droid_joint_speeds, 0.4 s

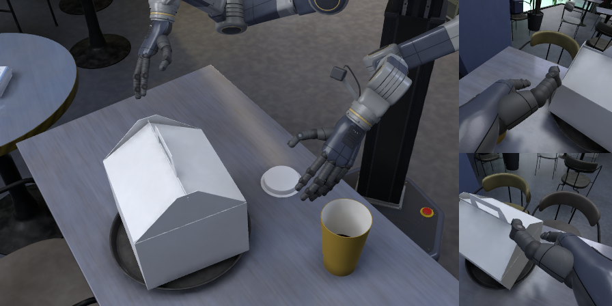R joints 86 71 -43 84 75 -95 30, 433 -510 310, 15 49 -86, 83 -54 -16, 43, tips 89 74 74, 24 127 113, 4 136 116, -15 128 113, -31 111 97. L joints -69 62 60 88 -26 -76 23, 539 -145 239, 0 -66 -75, -99 -11 10, 43, tips 88 -74 74, 24 -126 113, 4 -136 116, -15 -128 113, -31 -111 97. Torso joints 541. Camera 1340 39 1044, -66 -30 -69, -36 93 -6

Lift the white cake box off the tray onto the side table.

[-0.09, -0.10, 0.04, -0.17, -0.11, 0.09, 0.55, 0.54, 0.000, -0.003, 0.002, 0.000, 0.000, 0.000, 0.000, 0.000, 0.000, 0.000, 0.000, 0.000, 0.000, 0.000, 0.000, 0.19, 0.08, 0.12, -0.42, 0.31, 0.22, 0.01, 0.55, 0.000, 0.000, 0.000, 0.000, 0.000, 0.000, 0.000, 0.000, 0.000, 0.000, 0.000, 0.000, 0.000, 0.000, 0.000, 0.000]
